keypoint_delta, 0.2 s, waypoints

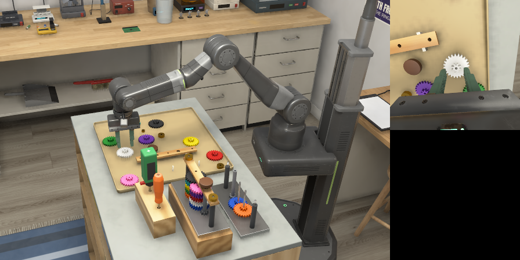R -225 1033 1485, 1 100 1, -97 1 -25, 36. Base. Camera 1084, 2 55 84, 100 -3 0

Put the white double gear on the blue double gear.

R499522498 B501500500
